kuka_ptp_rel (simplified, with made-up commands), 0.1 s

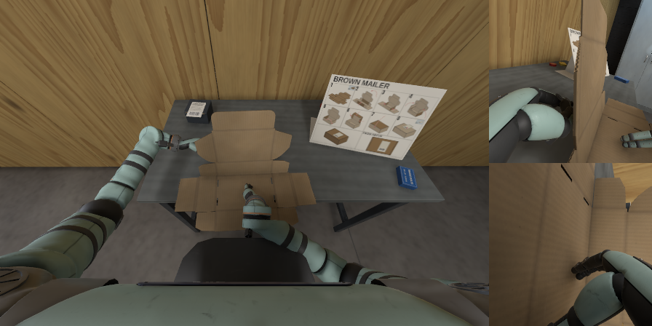R joints 8 11 -54 113 1 -98 35, 340 -51 817, 30 -49 -82, 78 62 -8, 81, tips 13 -10 103, 16 90 104, 4 89 105. L joints 33 29 -15 67 130 -95 11, 466 141 912, -54 -66 -52, -75 66 -6, 0, tips 28 -66 79, 24 -89 104, 5 -34 54. Torso joints 308. Base. Head 0 53. Camera 96 1 1425, 55 0 -83, 0 -100 0

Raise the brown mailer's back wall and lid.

L: PTP_REL {A1 1.64, A2 0.79, A3 -1.88, A4 0.08, A5 0.73, A6 -2.89, A7 1.13}
L: GRIP(0.1)
